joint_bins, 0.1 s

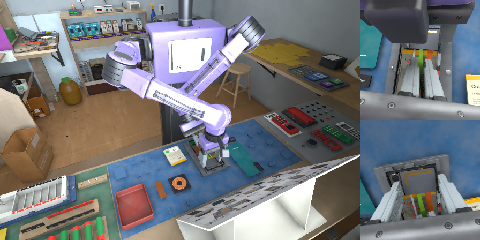R joints 100 18 64 85 79 81 33, 519 -43 33, 0 0 -100, 13 -99 0, 57. L joints 115 -16 51 98 52 86 89, 463 -50 43, 63 27 -73, 8 -96 -28, 10. Torso joints 729. Base. Camera 954 -294 618, -75 22 -62, 28 96 0

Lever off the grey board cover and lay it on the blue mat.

128 128 128 128 128 128 128 155 127 132 130 130 124 128 131 0 128 128 128 128
